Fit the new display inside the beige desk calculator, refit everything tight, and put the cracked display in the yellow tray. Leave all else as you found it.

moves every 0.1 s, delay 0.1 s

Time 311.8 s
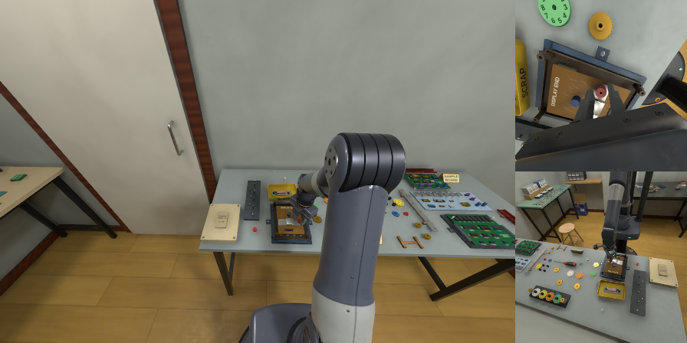C540 R544665361500600500566500425027e539543306

R501499500500445499500
R500500500499445499500
R500500499499445500500
R500500499500445500500
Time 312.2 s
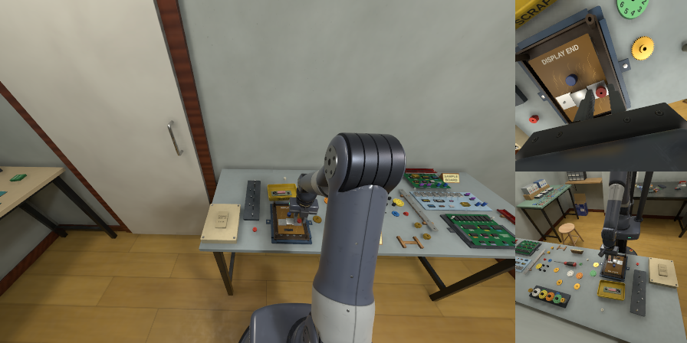C540 R544665361500600500600500499027e539543306

R500499499500445500500
R500499500500445500500
R501499500500445500500
R501500499500445499500
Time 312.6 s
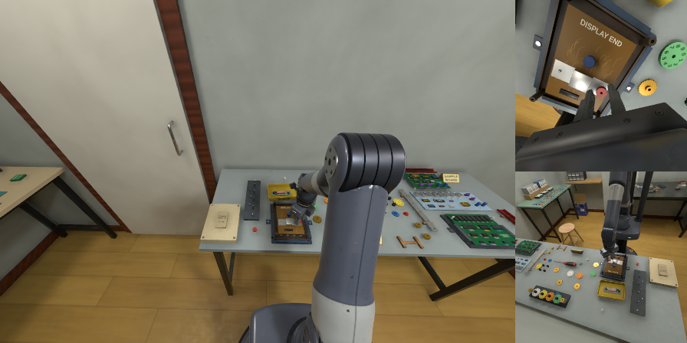C540 R544665361500600500567500574027e540543306

R500500499500445499500
R500499499500445500500
R501499500500445500500
R501500500500445500500
